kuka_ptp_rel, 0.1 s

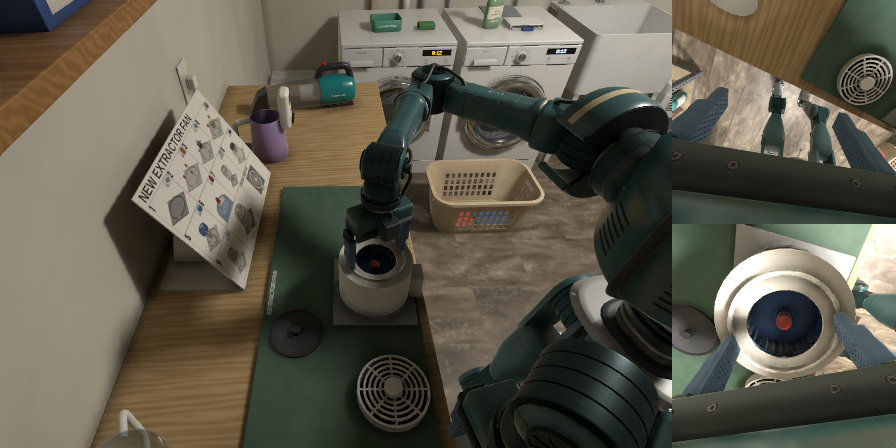R joints 87 59 -85 115 -91 92 134, 412 -249 134, 0 0 -100, -98 -20 0, 99. L joints 115 41 -99 100 -70 94 -122, 448 172 261, 0 0 -100, 0 -100 0, 110. Torso joints 463. Base. Camera 605 225 709, -17 -69 -70, -97 25 -2

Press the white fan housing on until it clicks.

R: PTP_REL {A1 0.18, A2 0.02, A3 0.17, A4 0.04, A5 0.21, A6 0.25, A7 0.03}
R: GRIP(99.3)
L: PTP_REL {A1 0.00, A2 0.03, A3 0.00, A4 0.06, A5 -0.01, A6 -0.02, A7 0.03}
